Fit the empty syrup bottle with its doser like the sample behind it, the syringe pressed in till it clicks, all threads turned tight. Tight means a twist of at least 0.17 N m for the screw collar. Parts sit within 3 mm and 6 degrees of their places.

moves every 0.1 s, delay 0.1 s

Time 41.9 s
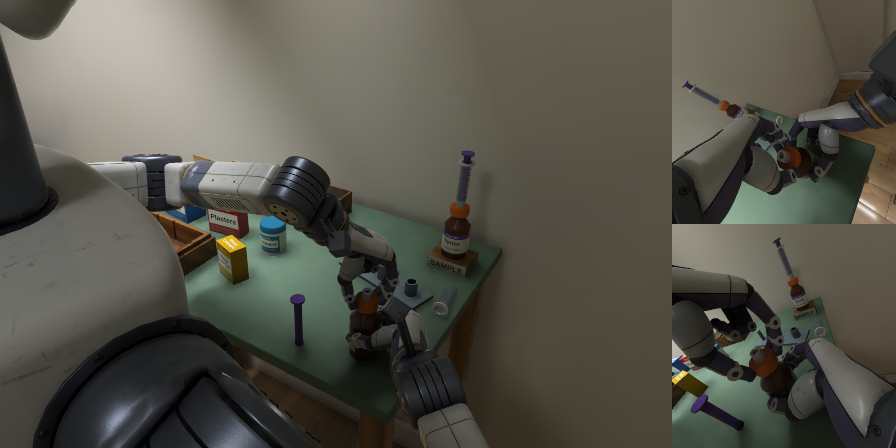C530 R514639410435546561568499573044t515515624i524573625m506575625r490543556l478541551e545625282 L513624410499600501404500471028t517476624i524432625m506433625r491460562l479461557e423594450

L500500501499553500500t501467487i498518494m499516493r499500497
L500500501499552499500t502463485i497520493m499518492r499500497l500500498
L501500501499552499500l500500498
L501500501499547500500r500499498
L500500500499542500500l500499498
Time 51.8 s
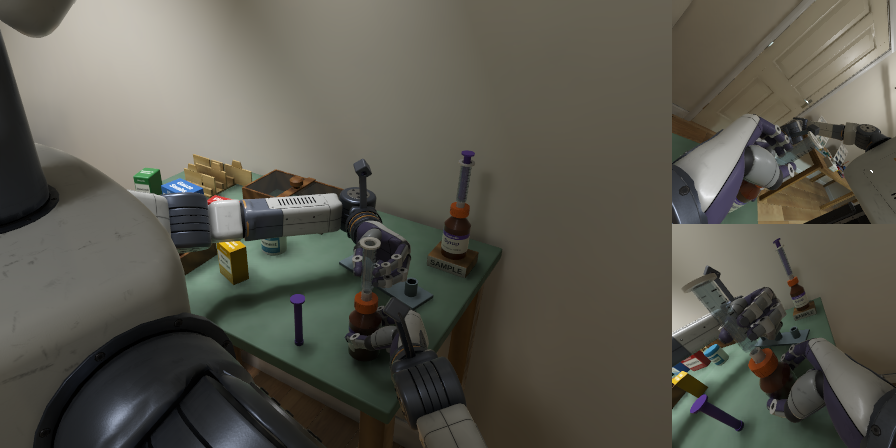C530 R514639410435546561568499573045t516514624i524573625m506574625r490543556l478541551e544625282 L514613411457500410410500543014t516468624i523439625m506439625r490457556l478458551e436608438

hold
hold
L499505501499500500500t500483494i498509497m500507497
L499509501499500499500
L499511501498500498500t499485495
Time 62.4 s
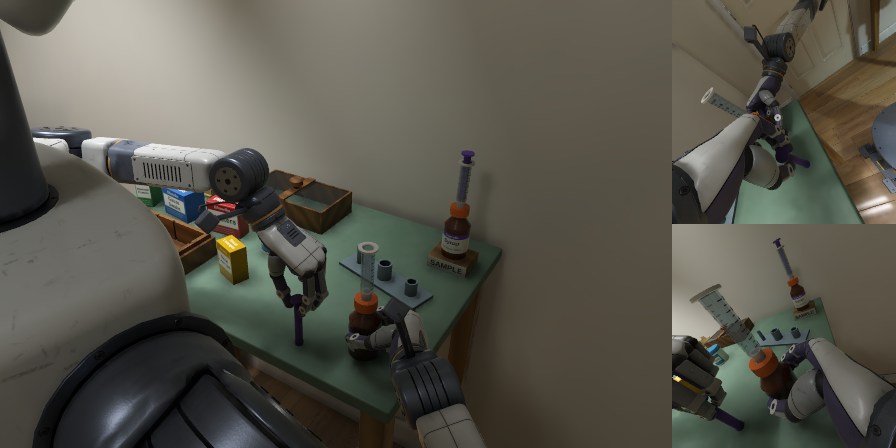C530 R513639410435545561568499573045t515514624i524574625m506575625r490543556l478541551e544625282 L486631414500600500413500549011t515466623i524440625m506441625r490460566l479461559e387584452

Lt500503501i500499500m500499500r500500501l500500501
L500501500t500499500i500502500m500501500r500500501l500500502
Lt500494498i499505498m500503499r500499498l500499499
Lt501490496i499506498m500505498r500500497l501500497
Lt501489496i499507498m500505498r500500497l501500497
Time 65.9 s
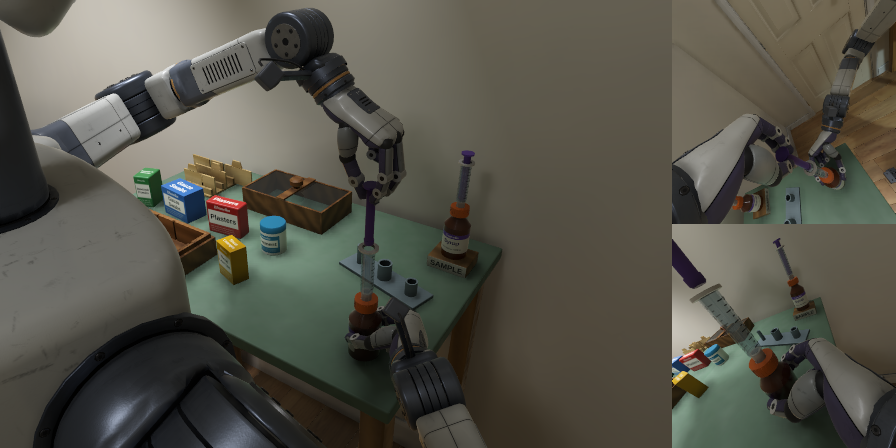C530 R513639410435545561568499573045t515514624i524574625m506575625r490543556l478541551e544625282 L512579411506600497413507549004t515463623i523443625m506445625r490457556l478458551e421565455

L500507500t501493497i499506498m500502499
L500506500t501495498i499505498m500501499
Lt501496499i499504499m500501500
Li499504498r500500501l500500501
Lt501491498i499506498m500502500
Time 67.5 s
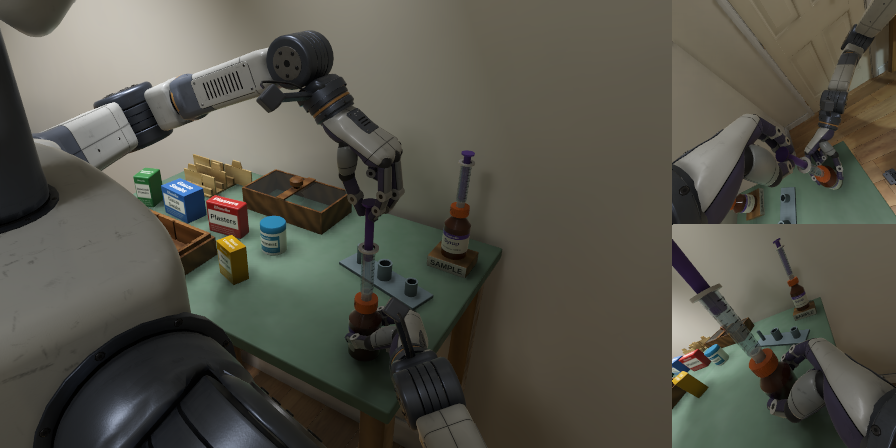C530 R513639410435545561568499573045t515514624i524574625m506575625r490543556l478541551e544625282 L512587411506600496413507549005t515463623i524443625m506445625r490457556l478458552e419569456

L500525499501500500500
L501518500
L501514500
L500508500t501493498i499506499
Li499506498
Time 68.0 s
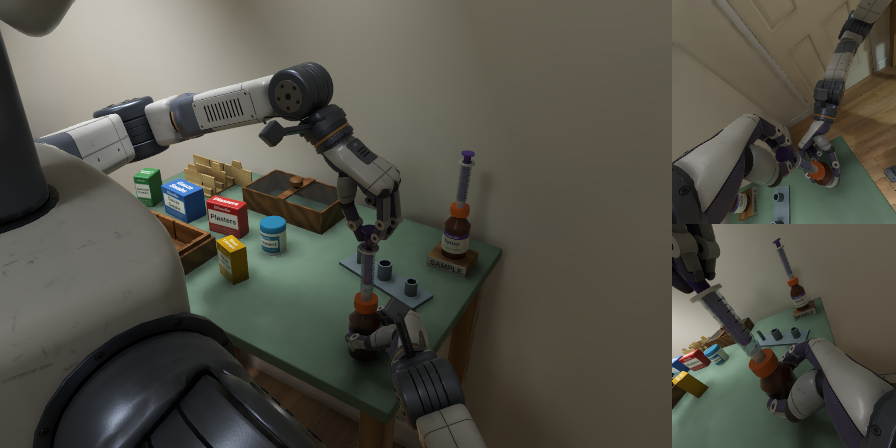C530 R513639410435545561568499573045t515514624i524574625m506575625r490543556l478541551e544625282 L512597411506600497413507549005t515464623i524443625m506445625r490457556l478458551e417574455

Lt501492498
Lt501493498i499505498m500501500
Lt501494498
Lt501495499i499504499
Lt501496499m501500500r500500501l500500501
Lt501497499
Lt500498499i499503499r500501502l501501502
Lt500499500i499502500
R500501500 Lt500499500i500501500r500500499l500500499
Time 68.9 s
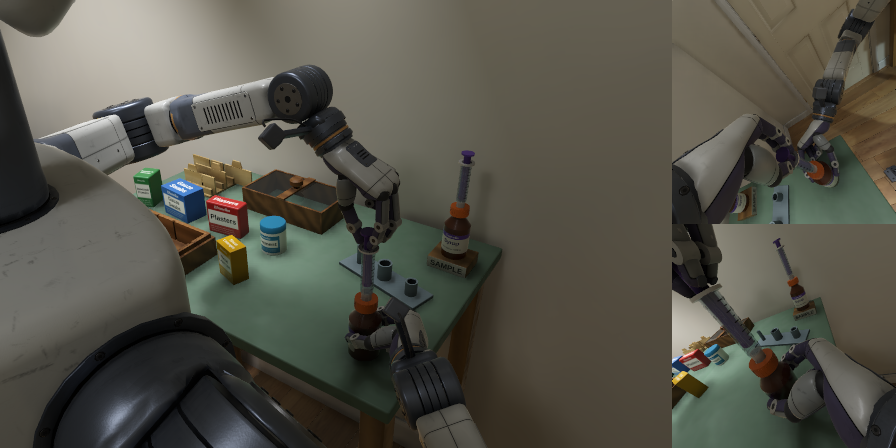C530 R513639410435545561568499573045t515514624i524574625m506575625r490543556l478541551e544625282 L512597411506600497413507549006t515465624i524443625m507444625r490458558l478459552e417574455

R500500500t499517498i500492499m500492499 Lt500501500i500499500m500499500
R501499500t500506500i500497500m500497500 Lt500502500i500497500m500496500
Rt500499500i500501500m500501500 L501499500t500505500i500494500m500494500
Rt500497500i499503500m500503500 Lt500516500i500483499m499481499r500501504l500500503
Rt500496500i500505500m500505500 L500499500t500516500i500483499m500482500l501501503
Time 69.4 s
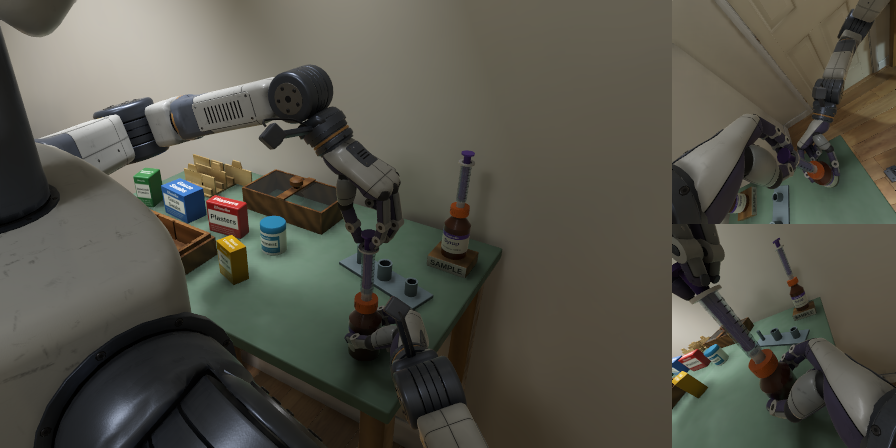C530 R514639410435546561568499573048t515512625i524575626m506576626r490543556l478541551e544625282 L512597411506600497413507549015t515469624i524438626m507439625r490458556l478459551e417574455

R500499499t500488499i500516499m500515499r500498504l500499504 Lt500511500i500488500m500487500r500503504l501502506
Rt500492500i500513500m500512500r500499504l500499503 Lr500501505
Rt500496500r500498507l501498506 Lt500501500r500501505l500500503
R501499499t500497500i500505500m500505500l501499503 L500498500t500505500i500496500m500496500r500499503l500500502
R504497496t500496500i500505500m500505500r500500504 L500489500t500516500i500485500m500484500r500500502
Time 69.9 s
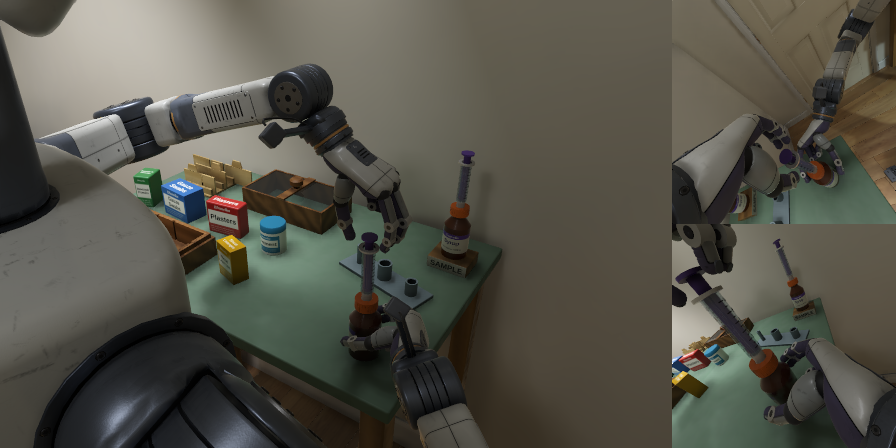C530 R514639410435546561568499573072t515503624i524590625m506590625r490541561l478540555e544625282 L512597411506600497413507549044t515482624i524423626m507423625r490460564l478460558e417574455

R509493493i500504500r500500502l500500502 L499478500t500518500i500483500m500483500e503486501
R514488487r500500502 L495469498l501500501
R519483482r500500502 L489464496
R522476478r500500502l501500502 L481465493
R523470478 L476471491
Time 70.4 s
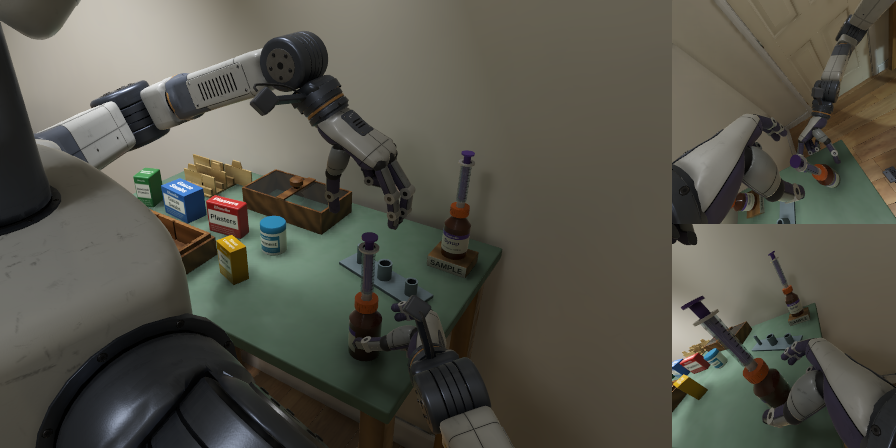C530 R520634404435546561568499573080t515499624i524594625m507594625r490541565l478539558e549620277 L510584410506600497413507549079t515501624i524406626m507406625r490460566l479461559e417568456

R521464480 L478480492
R517464484 L484486495
R513470488 L492493497
R509480492
R505490496
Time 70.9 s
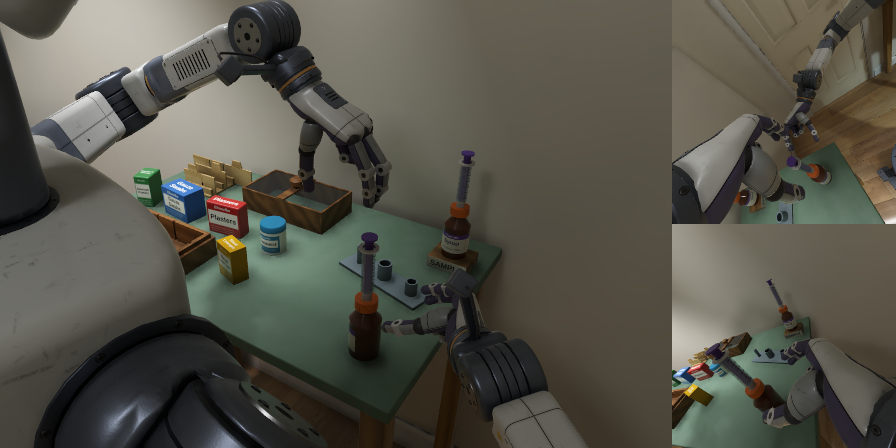C530 R529618396435546561568499573080t515499624i524594625m507594625r490541566l479539560e557605268 L502576407506600498413507549080t515501624i524406626m507406625r490460566l479461559e413564456

hold
hold
hold
hold
hold
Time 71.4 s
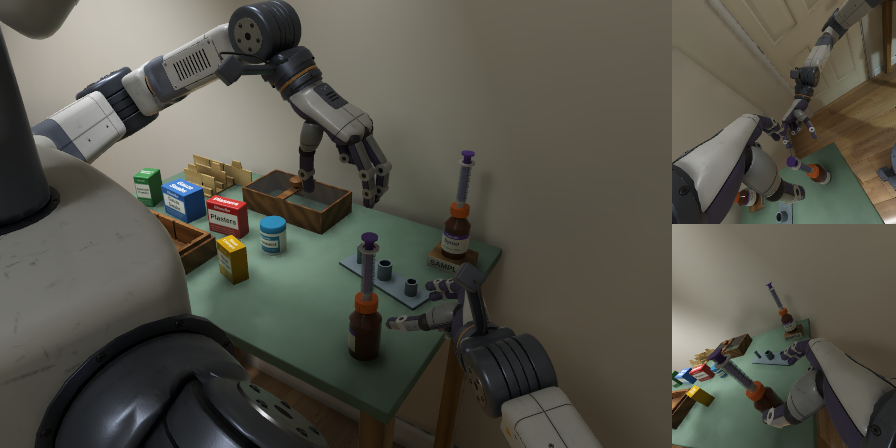C530 R529616396435546561568499573080t515499624i524594625m507594625r490541566l479539560e558602267 L502576407506600497413507549080t515501624i524406626m507406625r490460566l479461559e413564456

hold
hold
hold
hold
hold
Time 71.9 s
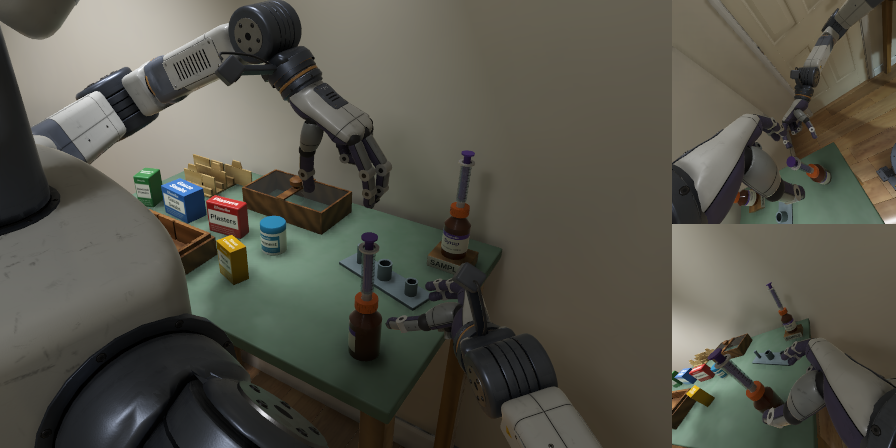C530 R529617396435546561568499573080t515499624i524594625m507594625r490541566l479539560e558602267 L502576407506600497413507549080t515501624i524406626m507406625r490460566l479461559e413564456

done
